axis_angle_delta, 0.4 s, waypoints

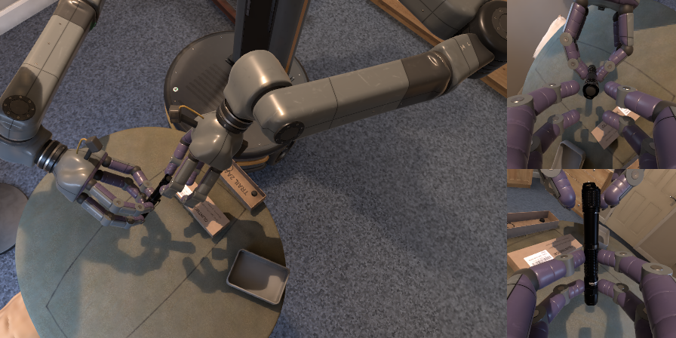R 647 294 101, -31 88 -37, 74 46 48, 11, tips 22 -15 175, 22 15 175, -22 16 175, -22 -18 175. L 579 329 167, 59 -14 -79, -70 -58 -42, 31, tips 22 25 176, 22 -25 175, -22 -25 176, -22 25 176. Camera 731 563 894, -35 -19 -92, -67 74 10

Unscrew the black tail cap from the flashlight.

right position: 0.0 0.0 0.0; gripper: 0.0; thumb: 0.0 2.3 -1.1; index: 0.0 -3.5 -2.1; middle: 0.0 -3.8 -2.2; ring: 0.0 3.4 -1.8
left position: 1.3 0.3 0.9; rotation: 0.59 -0.14 -0.80 44.4; gripper: 3.1; index: 0.0 0.0 0.0; middle: 0.0 0.0 0.0; ring: 0.0 -0.1 0.0
